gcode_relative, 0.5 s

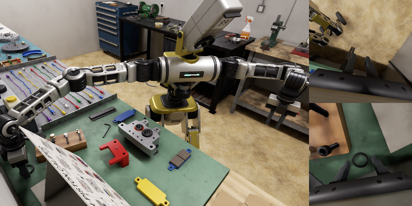R 328 -704 18, 0 0 -100, 93 36 0, 64. L 349 310 146, 0 0 -100, 72 70 0, 28. Base. Camera 885 -356 664, -81 20 -56, 20 98 6

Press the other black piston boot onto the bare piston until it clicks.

T1 G91 G1 X-0.2 Y-0.2 Z-3.6
